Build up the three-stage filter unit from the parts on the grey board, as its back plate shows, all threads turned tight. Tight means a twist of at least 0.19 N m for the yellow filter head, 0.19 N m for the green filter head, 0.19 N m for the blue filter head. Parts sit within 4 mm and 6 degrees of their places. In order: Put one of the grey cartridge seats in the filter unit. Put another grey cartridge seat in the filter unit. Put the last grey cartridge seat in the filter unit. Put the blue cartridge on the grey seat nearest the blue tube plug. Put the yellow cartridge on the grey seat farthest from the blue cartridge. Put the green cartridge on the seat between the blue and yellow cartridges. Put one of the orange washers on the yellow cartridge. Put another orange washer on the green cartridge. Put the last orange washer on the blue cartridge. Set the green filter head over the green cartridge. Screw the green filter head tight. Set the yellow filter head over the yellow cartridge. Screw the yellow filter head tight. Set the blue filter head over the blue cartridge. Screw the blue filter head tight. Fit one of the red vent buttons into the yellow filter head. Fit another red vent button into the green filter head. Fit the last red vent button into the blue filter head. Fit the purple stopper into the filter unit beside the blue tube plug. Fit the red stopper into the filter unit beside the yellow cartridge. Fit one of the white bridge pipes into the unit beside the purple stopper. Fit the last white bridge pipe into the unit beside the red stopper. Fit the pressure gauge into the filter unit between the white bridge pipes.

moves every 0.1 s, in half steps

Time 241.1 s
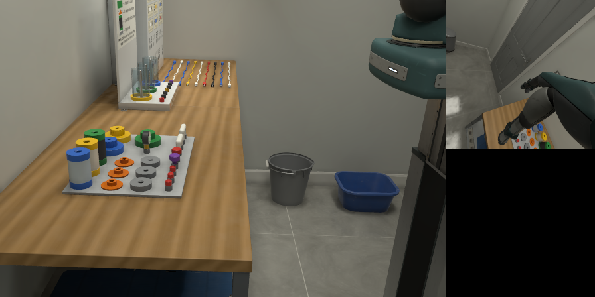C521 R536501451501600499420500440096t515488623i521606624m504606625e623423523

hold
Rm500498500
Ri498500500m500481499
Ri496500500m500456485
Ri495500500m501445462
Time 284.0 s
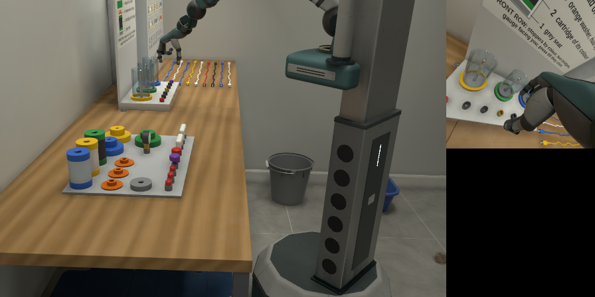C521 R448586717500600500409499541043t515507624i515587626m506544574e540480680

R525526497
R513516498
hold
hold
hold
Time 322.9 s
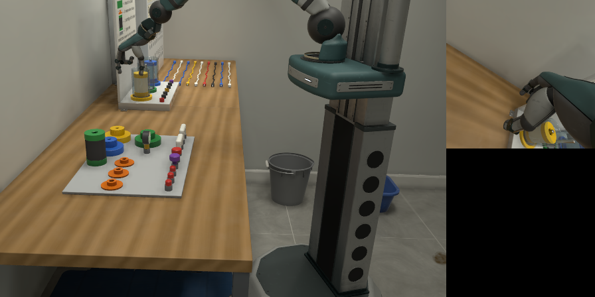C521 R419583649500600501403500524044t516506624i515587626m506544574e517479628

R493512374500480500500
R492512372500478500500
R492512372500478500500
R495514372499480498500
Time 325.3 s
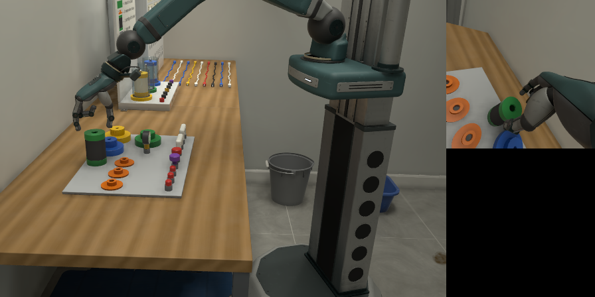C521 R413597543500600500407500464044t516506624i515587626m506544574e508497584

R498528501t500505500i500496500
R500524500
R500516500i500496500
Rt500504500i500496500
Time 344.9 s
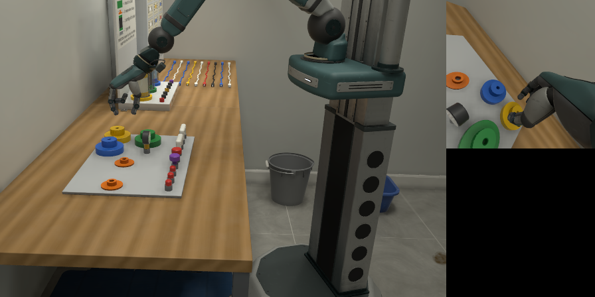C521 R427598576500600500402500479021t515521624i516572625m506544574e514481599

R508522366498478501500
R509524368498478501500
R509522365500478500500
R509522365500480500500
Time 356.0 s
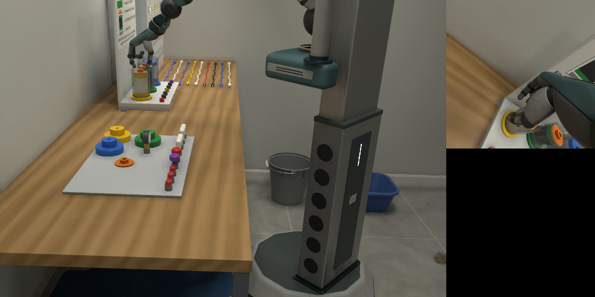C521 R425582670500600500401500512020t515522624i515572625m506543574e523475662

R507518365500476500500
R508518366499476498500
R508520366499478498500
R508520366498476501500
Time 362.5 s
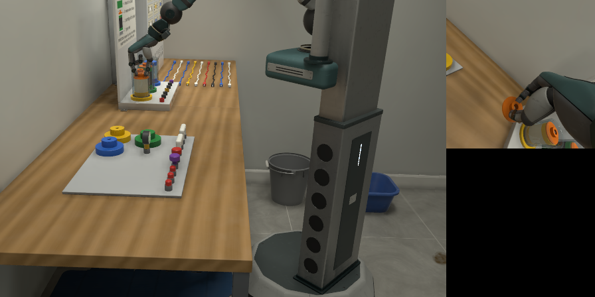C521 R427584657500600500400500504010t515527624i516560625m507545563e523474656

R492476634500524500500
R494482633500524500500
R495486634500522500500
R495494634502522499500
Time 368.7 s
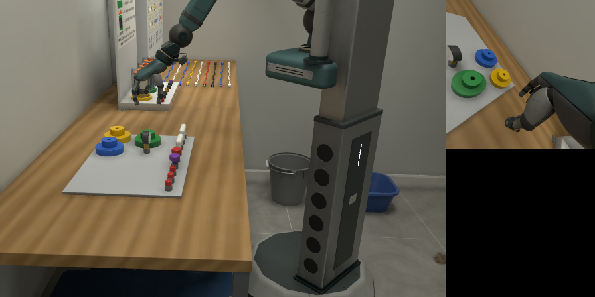C521 R440600609500600501404500472036t515511624i515582626m507543574e521479636

R516530382500480500500
R513528399498484501500
R511524417498486501500
R509518443500490500500
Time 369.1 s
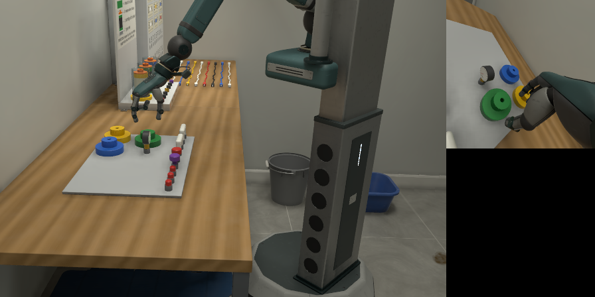C521 R443606588500600500409500459036t515511624i515582626m507543574e519486626

R507512464500494500500
R504508481
R503502493
hold
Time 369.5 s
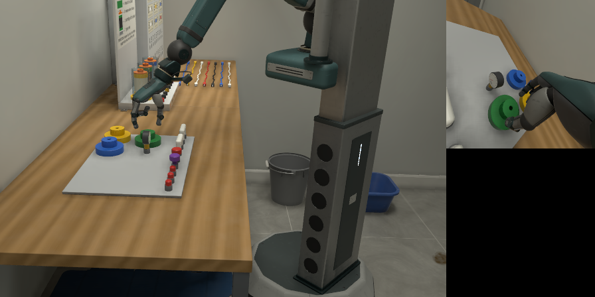C521 R443608583500600500410500457036t515511624i515582626m507543574e519488623

hold
R498512501
R497524499
R497528499
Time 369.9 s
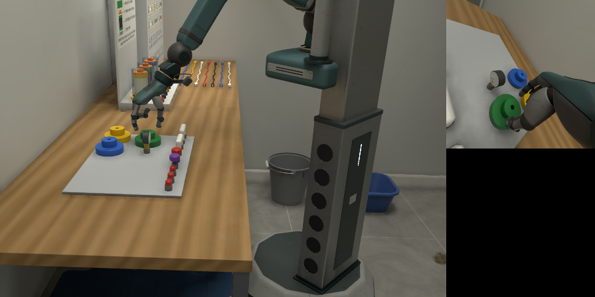C521 R443610583500600500410500457036t515511624i515582626m507543574e518490623

R500528500t500506500i500496500
R501524502
R500516500i500495500
Rt500504500i500495500
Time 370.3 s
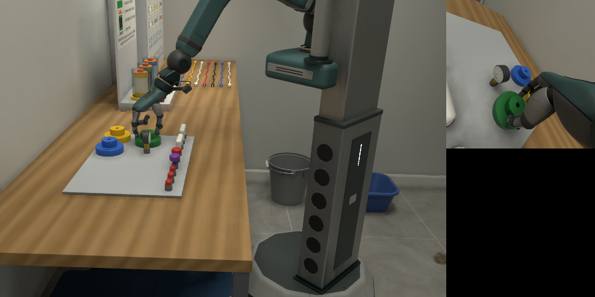C521 R443615583500600500410500457029t515516624i516579626m507543574e516493622

R500502500t500503500i500495500
Rt500503500i500495500
Rt500504500i500494500
Rt500502499i500496499
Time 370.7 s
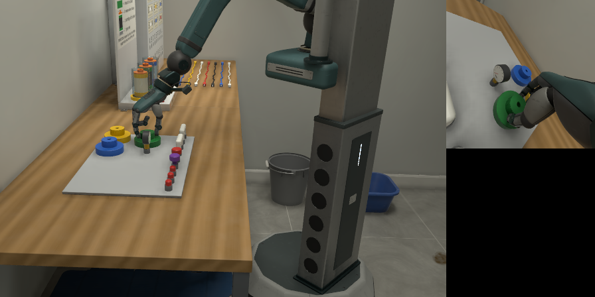C521 R443616583500600500410500457025t515519625i515574626m507543574e516494622

Rt501508499i501491498m500500498
Rt501515497i501486496m500500497
Rt501516497i501485497m500500497
R501496502t501517497m500500497
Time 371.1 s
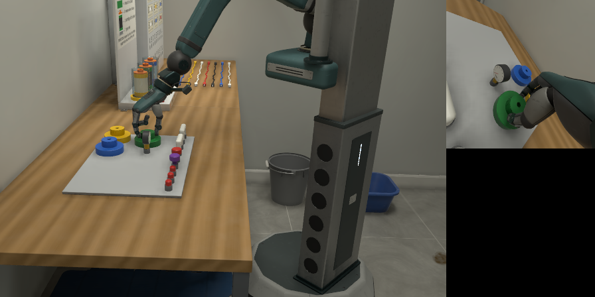C521 R443616583500600500410500457023t515520624i515572625m507544571e516494622

R501478502498500501500i502485497m500500497
R500456500m500500497
R501426502m500500497
R500406507500502500500
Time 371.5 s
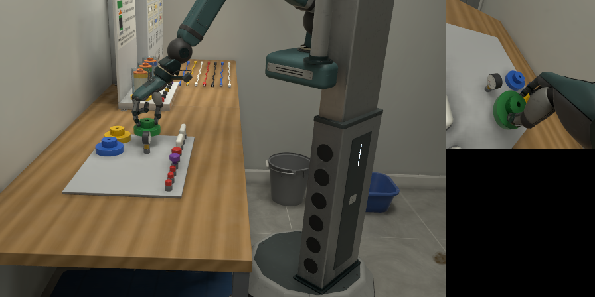C521 R443604583499600500410499457023t515520624i515572625m507544567e520487624

R496408529500506500500m500500497
R492424556502510499500
R487446587502516499500
R482464612500520500500t500515497m500501498
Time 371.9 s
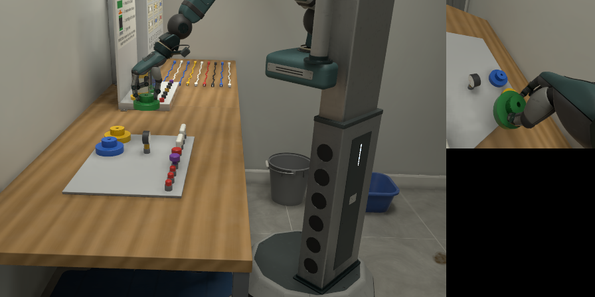C521 R441589597500600500406500466023t515520624i515572625m507544564e526476632

R480474623500522500500
R481476627500524500500
R481476627502524499500
R480476630502524499500
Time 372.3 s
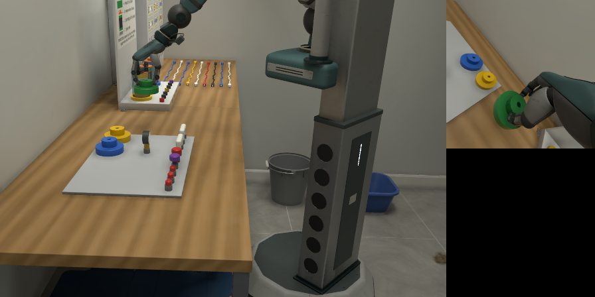C521 R437584624500600500401500483023t515520624i515572625m507545563e528471643

R480476630500524500500
R482478629500524500500
R480476630500524500500
R480476630502522499500
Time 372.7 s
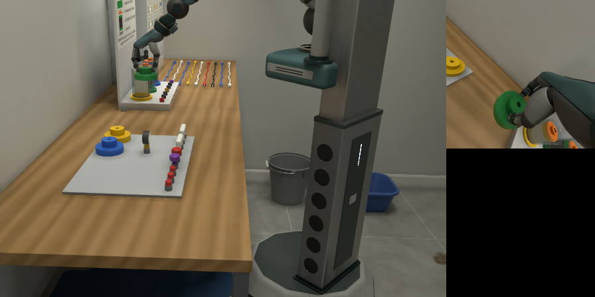C521 R433579651500600499400500502023t515520624i515572625m507545563e529469653

R480478630502522499500
R480482630501522502500
R481488632501522502500
R481492632500522500500
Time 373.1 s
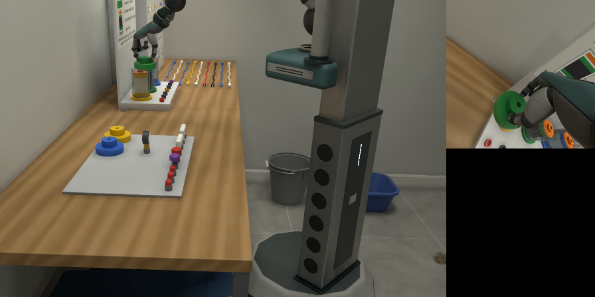C521 R428575679500600500402500518023t515520624i515572625m507545563e528470663

R483498631500522500500
R483500631501520502500
R484502625501518502500
R484502618500518500500
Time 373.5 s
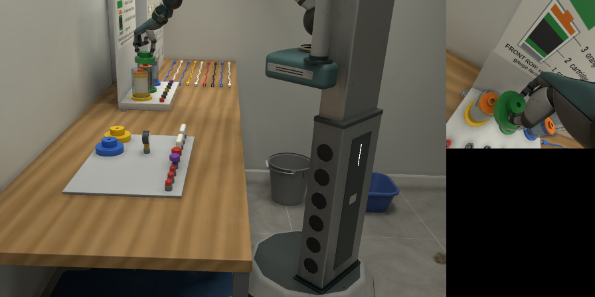C521 R424575706500600500406500533023t515520624i515572625m507545563e524476674

R486504599500514500500
R489504580501510502500
R495504557501508502500
R498504536
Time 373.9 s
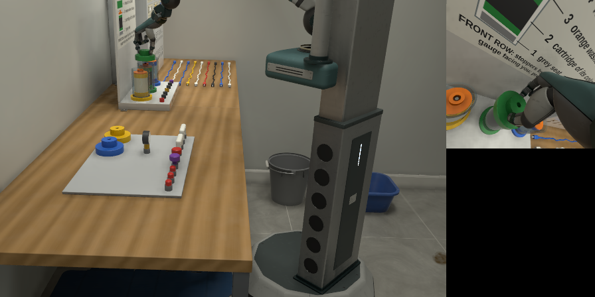C521 R422576721500600500409500541023t515520624i515572625m507545563e522482681

R499504520500502500500
hold
R500498500501500502500
hold
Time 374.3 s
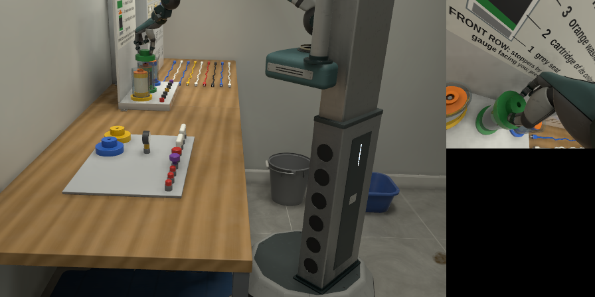C521 R422577723500600500409500541023t515520624i515572625m507545563e521483682

hold
R500512500
R500524500501500497500
R500526500
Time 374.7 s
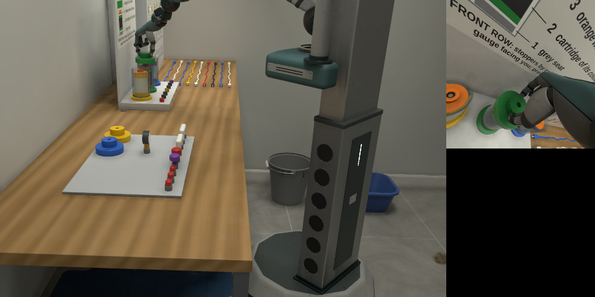C521 R422580723501600500409501541023t515520624i515572625m507545563e520485683

R500520500
R500508500500500500500
R500502500
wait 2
Rt500508499i501492499
Rt500499500i500499500
Rt500498500i500502500
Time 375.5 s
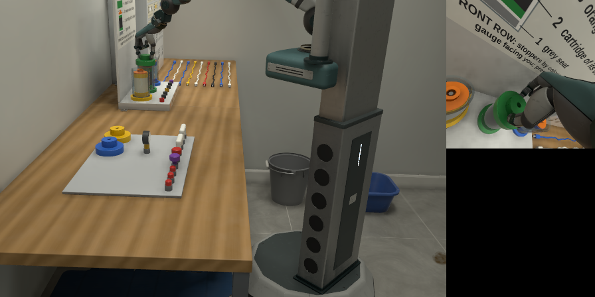C521 R422582723501600500409501541025t515518624i515573626m507545563e520486683

Rt500496500i500504500
Rt500491500i500511500m500499503
Rm500500506
Rt500495500i500510500m500500506
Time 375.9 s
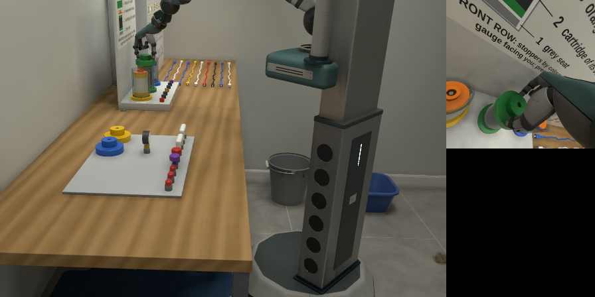C521 R422582723501600500409501541038t514510624i515583626m507544567e520486683

Ri500504500m499500506
Ri500500499m499499505
R500500500i500498500m500499504
R508498497
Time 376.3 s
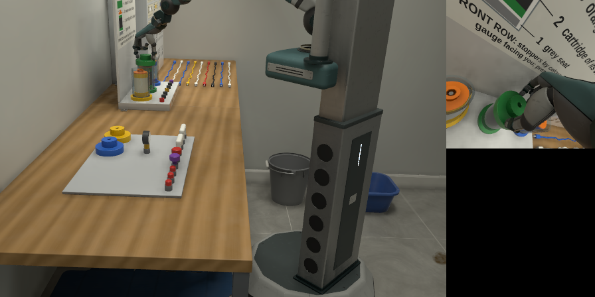C521 R422582722501600500409501541039t515510624i515584625m506543573e519486683

R518494490
R527492494
R531496506500502500500
R531500510500504500500i500497500m500500501
